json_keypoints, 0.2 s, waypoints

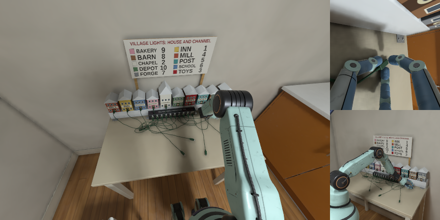R 620 -317 819, 40 -71 -58, -56 -69 47, 15, tips 0 -14 147, 14 8 147, -14 9 147. Base. Camera 54 199 1503, 69 -10 -71, -14 -99 0
{"arm": {"points": [571.8, -231.2, 888.3, 629.5, -304.6, 810.9, 609.8, -329.0, 827.4], "thumb": [0.0, -14.4, 146.7], "index": [14.1, 7.9, 147.0], "middle": [-14.1, 8.7, 147.2]}, "base": [0.0, 0.0, 0.000]}

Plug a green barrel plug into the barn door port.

{"arm": {"points": [572.2, -232.1, 887.4, 626.1, -309.9, 812.8, 613.5, -325.5, 823.4], "thumb": [0.0, -8.9, 143.2], "index": [5.2, 3.5, 142.0], "middle": [-5.3, 2.6, 141.7]}, "base": [0.2, 0.0, 0.000]}
